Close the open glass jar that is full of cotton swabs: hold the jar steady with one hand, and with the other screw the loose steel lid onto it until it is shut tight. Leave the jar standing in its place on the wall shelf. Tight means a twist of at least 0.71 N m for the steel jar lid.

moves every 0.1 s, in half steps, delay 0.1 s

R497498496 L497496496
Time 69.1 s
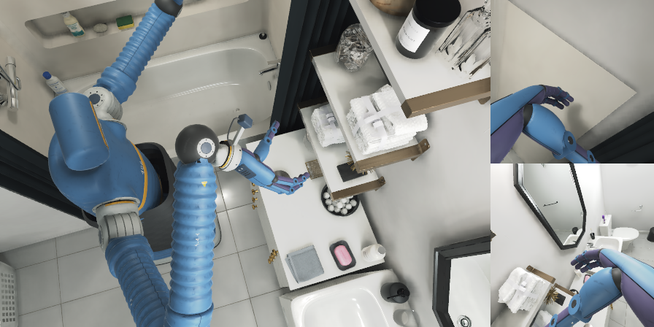C570 R524690326565550557546534418116t515473639i523611642m506611642r489611637e461716211 L522692509580533449452483414116t515527639i523389642m506389642r489388637e415781529

R499504497500498500500 L494496495501500498500
R500512500498496499500 L489496490504500495500
R501530503496490500500 L481496484510498489500
R502548505495484502500 L472496480515498483500
R505566509492476503500e511542477 L463496471519498478500
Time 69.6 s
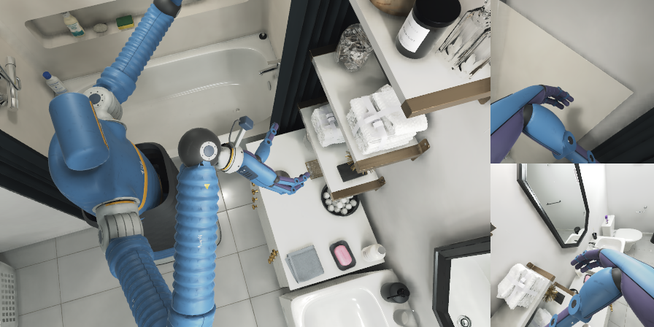C570 R524695327562551559550532420116t515473639i523611642m506611642r489612637e462718210 L520692508582531452452490413116t515527639i523389642m506389642r489388637e413783530

R505582513489472504500e513548473 L456496466522498473500
R505590513489470504500e514554471 L455496461523498471500
R506592516492468503500e514556471 L456496457523496471500
R507592514492468503500e512558470 L459498452523496471500
R505592513490468502500e510556474 L461500446524498469500
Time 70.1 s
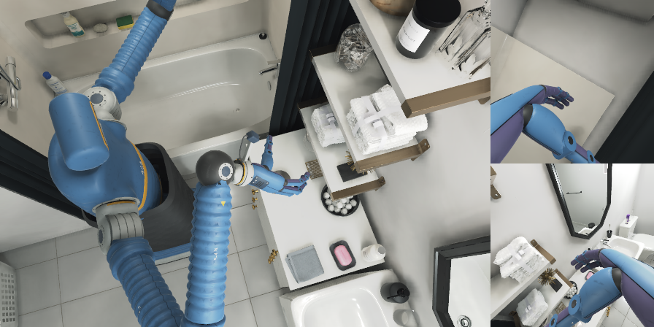C570 R525718332544558569569527433116t515473639i523611642m506611642r489612637e465731203 L509692499590519460457520412116t515527639i523389642m506389642r489388637e402793534

R502592514490466502500e509556476 L464502441522498468500
R502592514493466501500e509556477 L464502436519498469500
R502592514493466501500e508554479 L468502427519498469500
R499594515493466501500e507552481 L473504421520496467500
R499596515494466499500e504552482 L477508414518496467500
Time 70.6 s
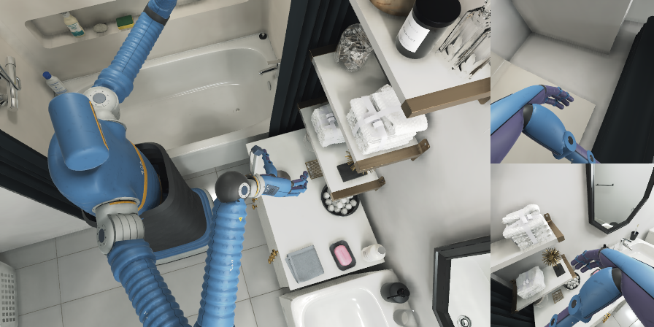C570 R525744337521565574586523455116t515473639i523611642m506611642r489612637e467745196 L500692483594500465469548418116t515527639i523389642m506389642r489388637e396802536

R499594515494466499500e505550485 L483508405516498466500
R499594515494468499500e506546487 L488510399514498467500
R499592515495468497500e506542492 L495512394511498468500
R499592515495466497500e506540492 L502514393509496471500
R499592515495466496500e508538497 L508516391506496474500
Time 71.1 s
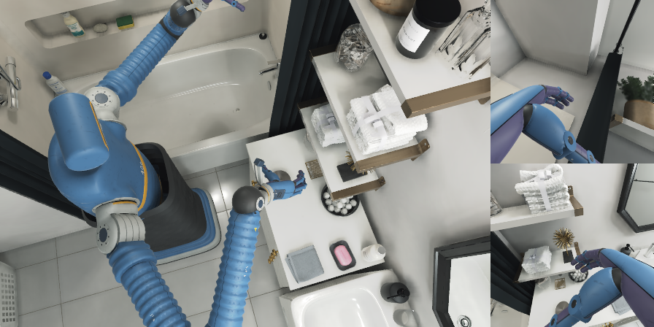C570 R524774342496570572597520486116t515473639i523611642m506611642r489612637e468760192 L497694454591475467491566425116t515527639i523389642m506389642r489388637e415818525

R499592517495466496500 L516516392502498477500
R499592517495468496500 L521518395499498479500e608556408
R500592518496468494500 L527520398495496482500e605550401
R501592521496468494500 L532522400492494485500e599550394
R501594521494468493500 L541528404490494489500e593550385
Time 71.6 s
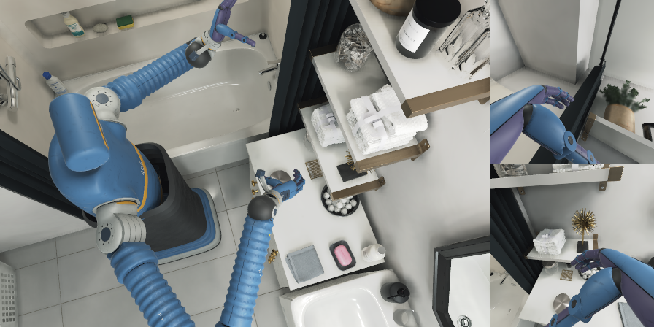C570 R524797346480573566598516513116t515473639i523611642m506611642r489612637e470767192 L503699429587460471505565425116t515527639i523389642m506389642r489388637e438828507

R503592521495468491500 L547528411486494491500e583548378
R503594521495468491500 L556534420482492496500e575548372
R505592522495468491500 L563536428476490500500e567540373
R507592523496470489500 L569540440473488505500e557526385
R511590523496472489500 L571540454472488509500e544488426
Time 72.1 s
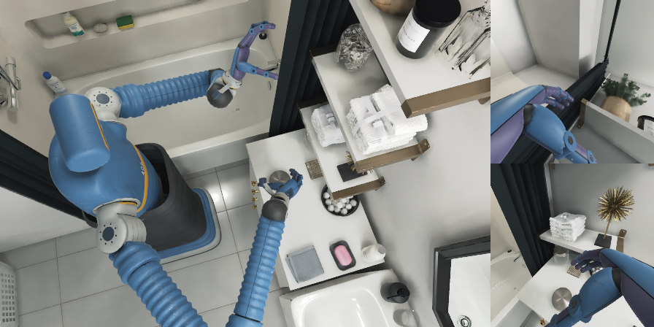C570 R525823350467578554591510541116t515473639i523611642m506611642r489612637e477774196 L519708407587453485514552415116t515527639i523389642m506389642r489388637e460840474

R511588523497472488500 L568536473470486512500e535456468
R513590524495472487500 L566534492468486516500e532442484
R516590523495472487500 L564534506469486518500e529462472
R520588523495474487500 L561534516471486519500e526488450
R523586522495476487500 L560532522470486521500e523506438
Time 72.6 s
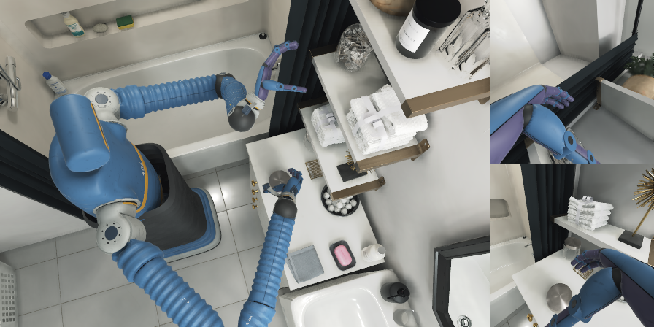C570 R530849356463583541577502564116t515473639i523611642m506611642r489612637e487781205 L538719404592463509520528406116t515527639i523389642m506389642r489388637e470832463

R525586523494476484500 L558530532470486521500e520502443
R526586524494476484500 L554528541472486522500
R528584525494478484500 L550526548474486523500
R529574523496482485500e532538544 L547524549474486523500e514510442
R526562519495484487500 L540522546477488520500
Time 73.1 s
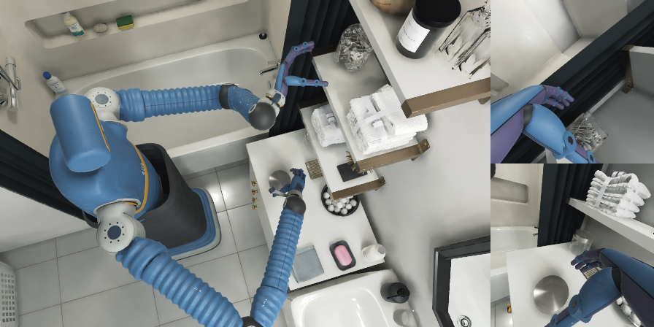C570 R539875361468590528560496580116t515473639i523611642m506611642r489612637e498793218 L556730416595489529530506405116t515527639i523389642m506389642r489388637e476832446

R518544513496488489500 L530516534482492516500
R509530509497492492500 L517506524489494510500
R506512507 L507500514
R500502504
hold
